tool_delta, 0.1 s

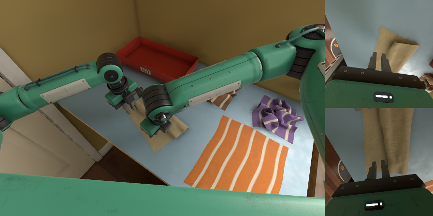R -18 522 278, -3 99 15, 67 -9 74, 14. L -129 520 368, 14 99 -3, 66 -7 75, 15. Base. Head 4 54. Camera 575, 0 81 58, 100 0 0

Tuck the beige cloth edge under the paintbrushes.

R512502514499498510498 L495502513501501510497 B500500500
